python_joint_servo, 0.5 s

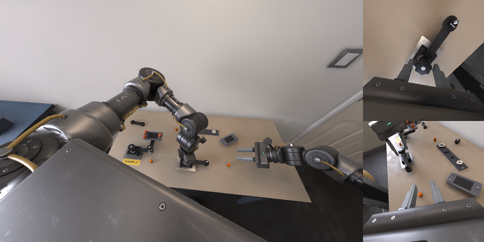R joints 61 45 -87 95 -39 22 -140, 474 -131 111, -10 82 -57, 99 12 1, 34. L joints 79 13 -111 121 -75 -21 -33, 352 110 73, 1 0 -100, -77 -64 0, 49. Torso joints 816. Head 25 52. Camera 119 31 705, 56 27 -78, 43 -90 0
right.servo_j([1.070, 0.785, -1.525, 1.662, -0.678, 0.389, -2.451])
right.gripper.move(0.034)
left.servo_j([1.383, 0.232, -1.935, 2.119, -1.314, -0.373, -0.570])
left.gripper.move(0.049)
torso.move(0.816)
head.move(0.440, 0.900)

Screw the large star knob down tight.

left.servo_j([1.382, 0.231, -1.934, 2.117, -1.316, -0.370, -0.571])
left.gripper.move(0.031)
